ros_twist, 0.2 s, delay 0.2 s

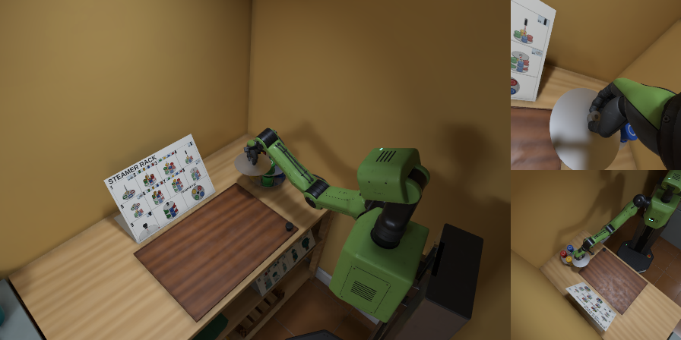R 650 -402 207, 0 0 -100, 76 -65 0, 16, tips 14 32 123, 24 61 124, 6 64 125, -10 43 56. Base. Camera 76 620 1259, 35 -64 -69, -86 -51 4

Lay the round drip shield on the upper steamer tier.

twist: {linear: {x: -0.006, y: -0.214, z: 0.049}, angular: {x: 0.03, y: -0.03, z: -0.38}}
gripper: {position: 0.001}
thumb: {thumb_x: 0.000, thumb_y: 0.000, thumb_z: 0.000}
index: {index_x: 0.000, index_y: 0.000, index_z: 0.000}
middle: {middle_x: 0.000, middle_y: 0.000, middle_z: 0.000}
ring: {ring_x: 0.000, ring_y: 0.000, ring_z: 0.000}
cmd_vel: {linear: {x: 0.000, y: 0.000}, angular: {z: 0.00}}
